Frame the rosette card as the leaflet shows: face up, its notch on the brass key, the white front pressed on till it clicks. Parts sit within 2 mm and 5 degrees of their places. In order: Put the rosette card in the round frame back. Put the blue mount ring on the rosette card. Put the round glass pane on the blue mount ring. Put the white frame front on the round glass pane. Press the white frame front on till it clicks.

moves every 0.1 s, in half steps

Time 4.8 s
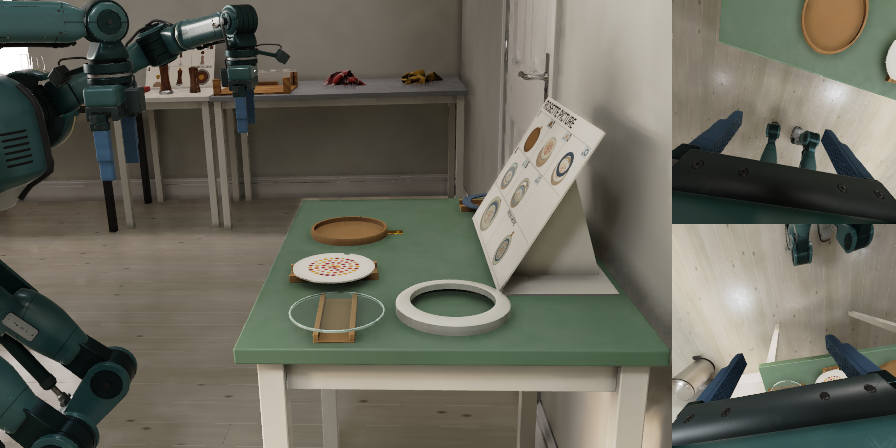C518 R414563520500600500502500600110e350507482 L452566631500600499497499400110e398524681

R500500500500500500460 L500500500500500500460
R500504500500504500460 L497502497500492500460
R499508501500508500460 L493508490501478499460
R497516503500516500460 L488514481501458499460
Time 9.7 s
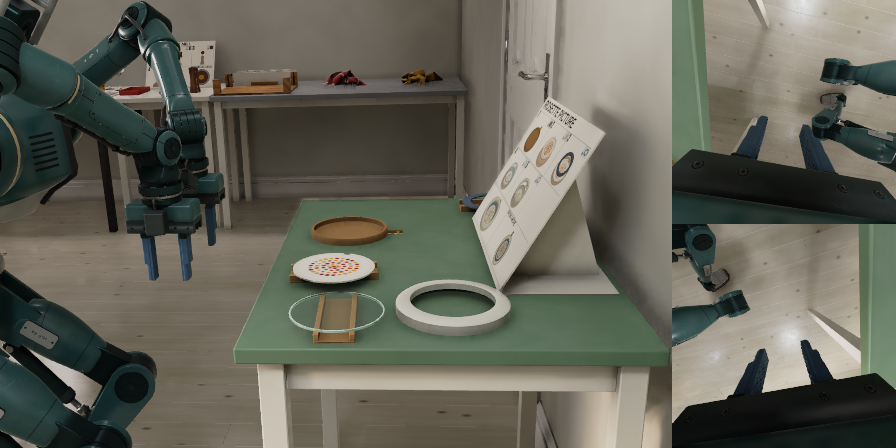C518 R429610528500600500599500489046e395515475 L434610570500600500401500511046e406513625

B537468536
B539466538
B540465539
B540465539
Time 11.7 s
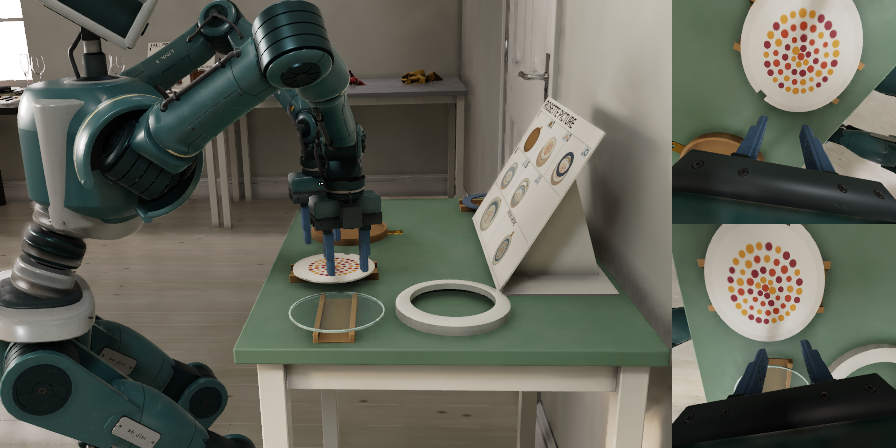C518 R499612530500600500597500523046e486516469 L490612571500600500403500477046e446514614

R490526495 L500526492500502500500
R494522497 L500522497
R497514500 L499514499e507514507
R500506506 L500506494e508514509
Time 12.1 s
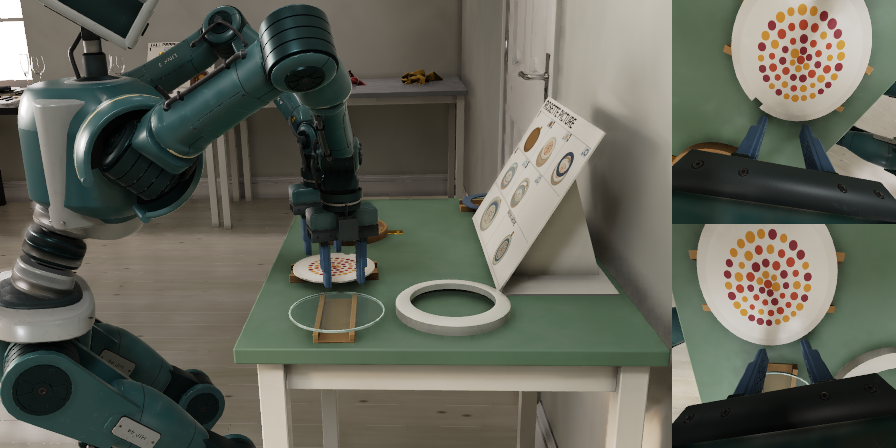C518 R498616530500600500597500523046e487517470 L490617570500600500403500478046e448517613

R498500513 L503502489e506512503
R498498515 L504500483
R498498518e508508506 L504498480
R498496518e509514498 L504496478
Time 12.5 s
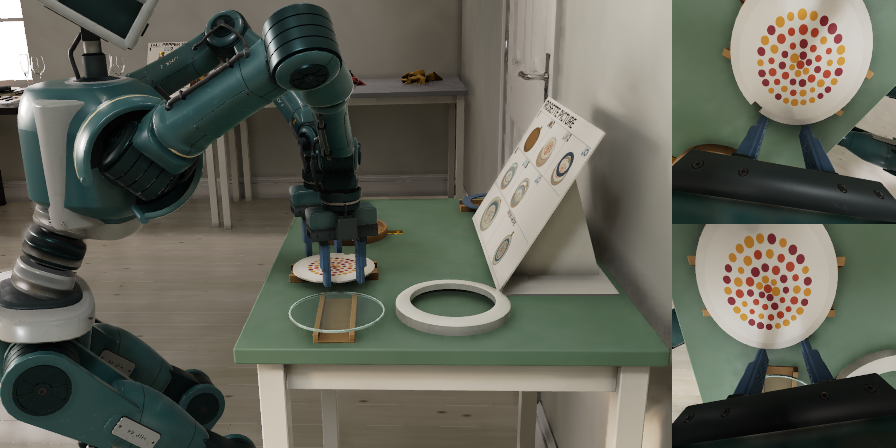C518 R498617531500600498598500522046e488517473 L491617569500600502403500477046e449519613

R498492518e503512492 L504492478
R498482518e498504489 L504482478
R496474517 L502474479
R496480517 L502480479
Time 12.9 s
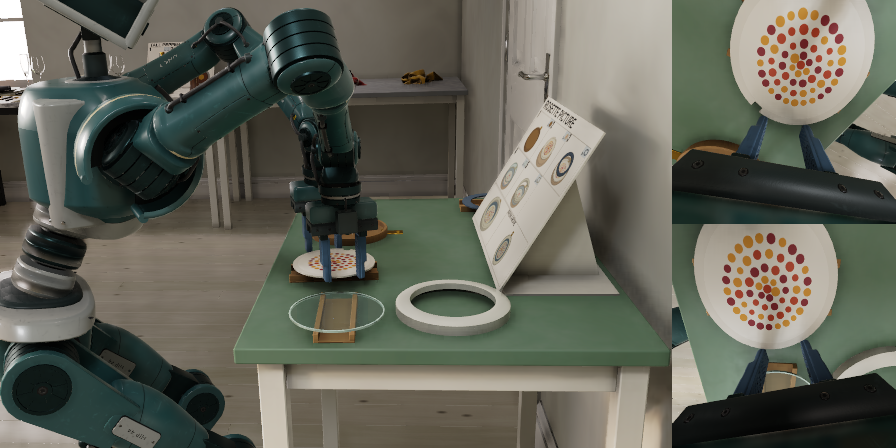C518 R498614531501600497598500522046e488518471 L491615569499600504403500477045e448517612

hold
hold
R498490515 L504490478
R496480517507500502500 L505480479
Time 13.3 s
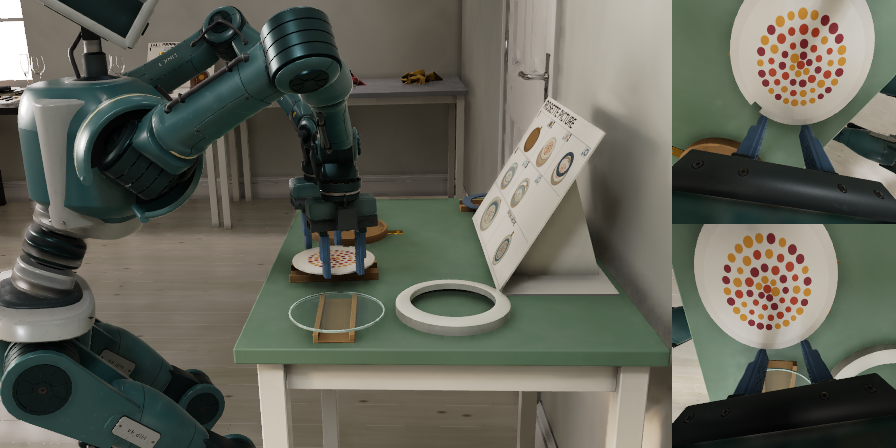C518 R498613531501600497598500522046e487517470 L491613569499600504403500477045e448517612

R495476521508506500500 L511476485490510498500
R495478527508514500500 L519478491490518498500
R494484532508522500500 L527486497493526498500
R494492535507528499500 L533494497493532498500
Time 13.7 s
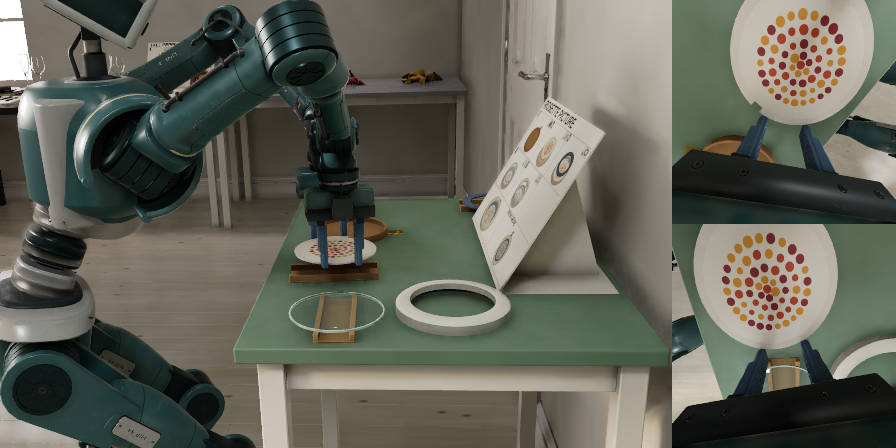C518 R497609533500600497599500510046e486515472 L494609572499600504401500488046e448517615

R493496536507530499500e509504513 L533500497490534498500
R493496539508530500500e512514508 L531500496490534501500
R494496541510530499500e511508512 L531500493492534500500
R495494542509530498500e512506516 L529498493492534500500
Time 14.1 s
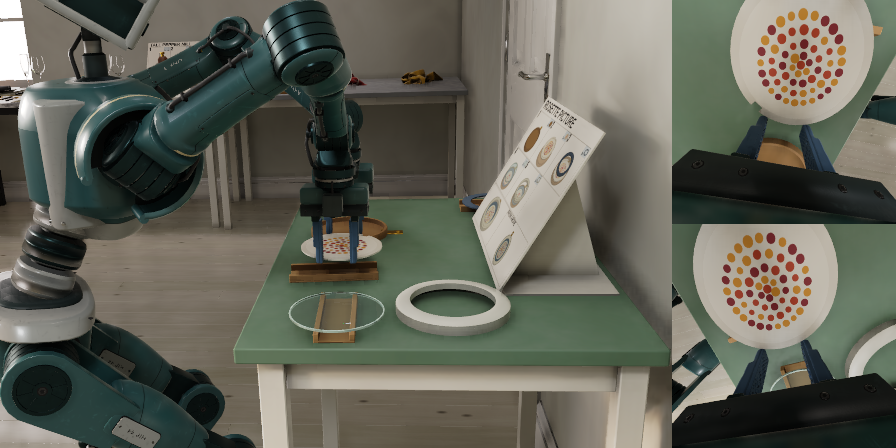C518 R495609537499600496599500486046e489516475 L502609576500600504401500512046e450523618

R497494544509530498500e515510516 L529498493492536500500
R498496545509530498500e512506519 L529502490491534502500
R500496544509530498500e509498524 L526502487491534502500
R501494545509528498500e509502522 L522502485493532501500
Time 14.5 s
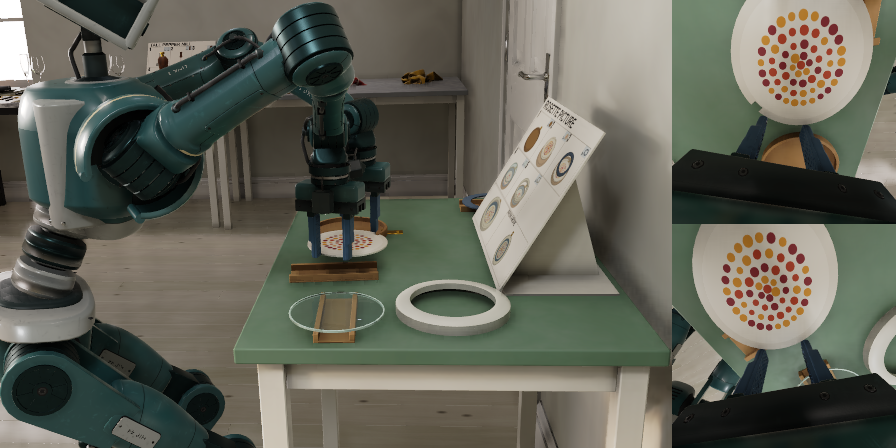C518 R493609543499600496592500461047e491516481 L509609579500600503407499536046e452528619

R502494541510520496500e509510513 L515502484493526501500
R506496533510512496500e508512506 L507502480491518502500
Re504506502 L498500477491510502500
R508494520507498496500 L492502477
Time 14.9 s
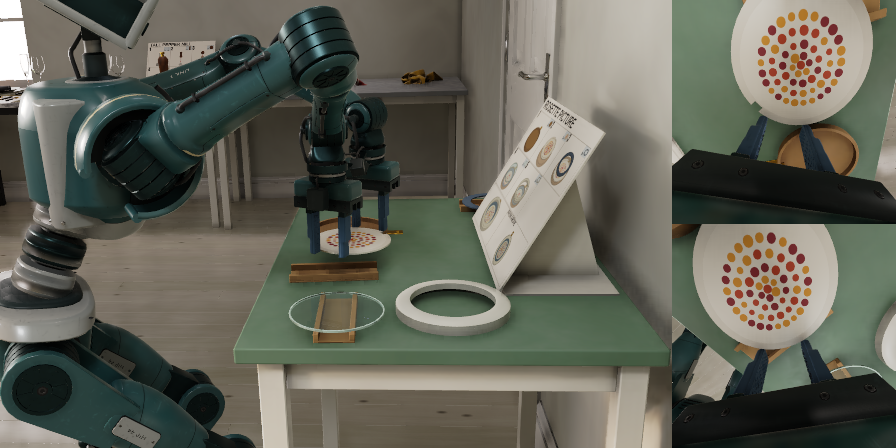C518 R492609546499600497587499450047e493518483 L513609581501600503412500548046e454531619

hold
hold
hold
B501501499
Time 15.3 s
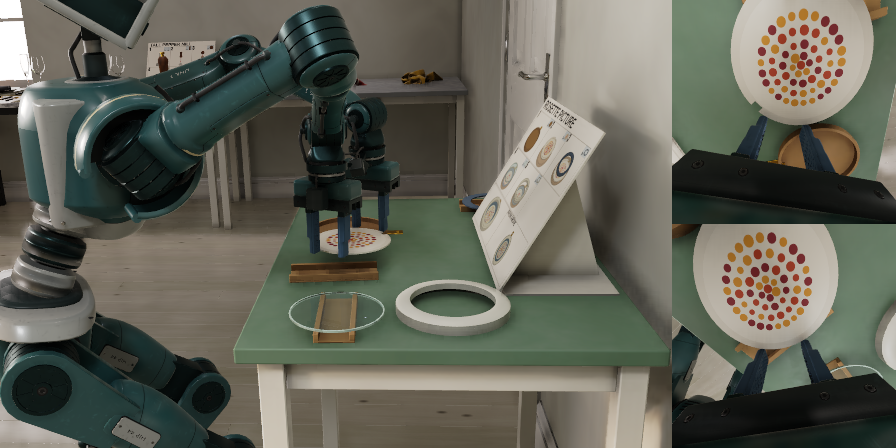C518 R492609546499600496586499450047e493517483 L513609581501600503413500549046e454531619

B502504497
B502508494
B503512492
L490500477 B504514490
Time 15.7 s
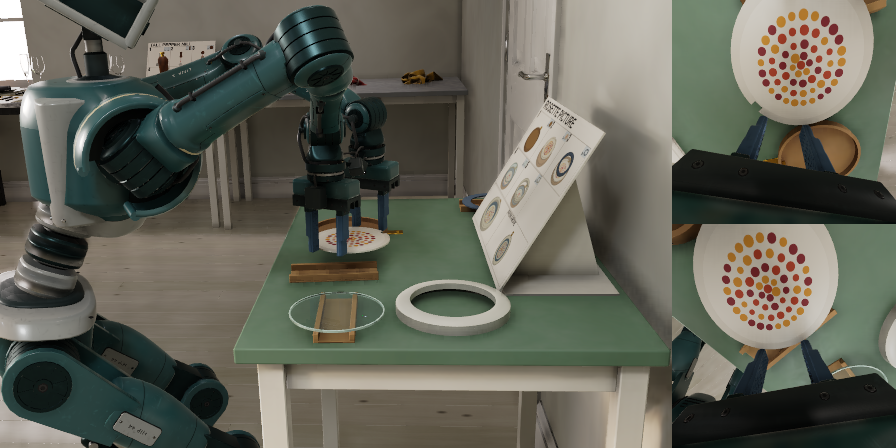C518 R491609548499600496585499448047e491517485 L513609582501600503414500550046e454531621

B505517487
B506520484
B506523483
B507525482
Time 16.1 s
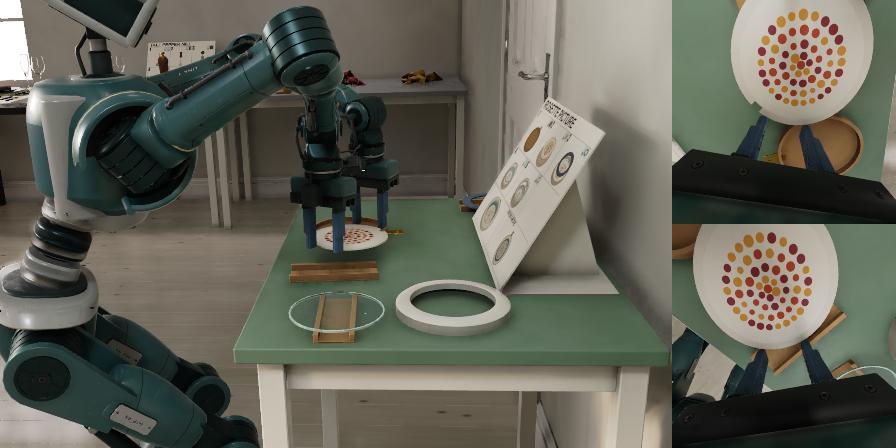C518 R490609553498600496583499444047e487517490 L513609586502600503416500555046e456531627

B508528479
B508529477
B509531476
B510533475
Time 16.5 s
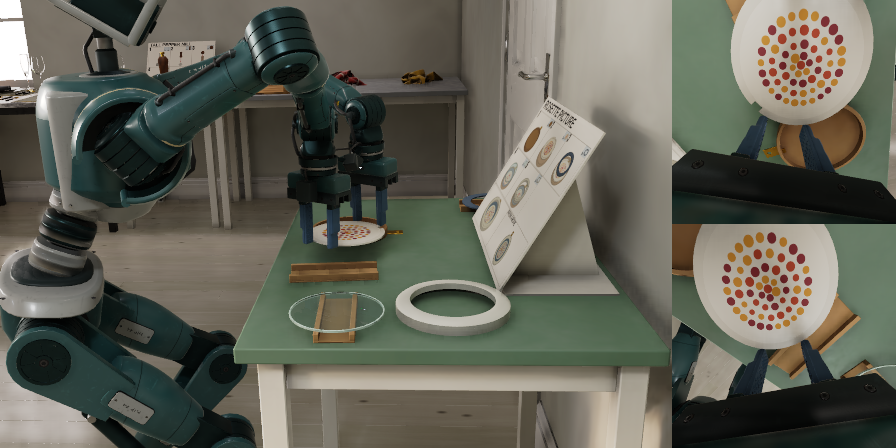C518 R488609559498600496579499439047e481517497 L514609590502600503420500560046e460531636

B510535474
B510536473
B511536473
B511538472
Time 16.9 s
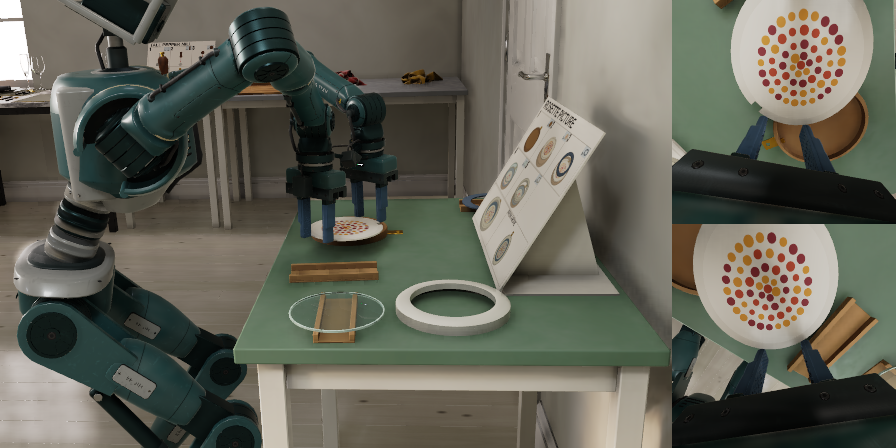C518 R486609569498600497573499432047e474517506 L515609597502600503426500567046e464531647

B511538471
B511538471
B511537472
B511537472
